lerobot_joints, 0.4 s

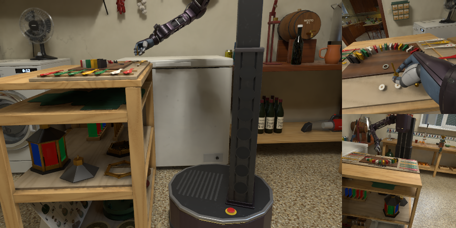R joints 43 55 -86 103 -2 -15 123, 459 -92 904, 3 72 -69, 100 -4 0, 3, tips 13 29 104, 14 50 105, 5 38 53, -8 36 47, -19 35 43. Torso joints 782. Base. Camera -140 1135 944, 31 -91 -27, -95 -32 -2
{"j1.pos": 43.4, "j2.pos": 54.8, "j3.pos": -86.1, "j4.pos": 103.4, "j5.pos": -1.6, "j6.pos": -15.5, "j7.pos": 122.5, "grip.pos": 3, "thumb_x.pos": 12.8, "thumb_y.pos": 29.0, "thumb_z.pos": 103.8, "index_x.pos": 13.6, "index_y.pos": 50.5, "index_z.pos": 105.0, "middle_x.pos": 5.0, "middle_y.pos": 38.0, "middle_z.pos": 52.8, "ring_x.pos": -8.4, "ring_y.pos": 36.4, "ring_z.pos": 47.1, "little_x.pos": -18.5, "little_y.pos": 35.2, "little_z.pos": 43.2, "t1.pos": 782.0, "forward.pos": 0.0, "left.pos": 0.0, "turn_left.pos": 0.0}

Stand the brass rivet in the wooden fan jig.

{"j1.pos": 54.3, "j2.pos": 41.4, "j3.pos": -94.1, "j4.pos": 91.6, "j5.pos": 5.3, "j6.pos": -14.8, "j7.pos": 122.3, "grip.pos": 0, "thumb_x.pos": 14.1, "thumb_y.pos": 40.7, "thumb_z.pos": 99.9, "index_x.pos": 15.2, "index_y.pos": 38.9, "index_z.pos": 101.0, "middle_x.pos": 5.0, "middle_y.pos": 37.9, "middle_z.pos": 53.2, "ring_x.pos": -8.4, "ring_y.pos": 36.5, "ring_z.pos": 47.1, "little_x.pos": -18.3, "little_y.pos": 35.2, "little_z.pos": 43.3, "t1.pos": 781.9, "forward.pos": -0.2, "left.pos": 0.0, "turn_left.pos": 0.0}
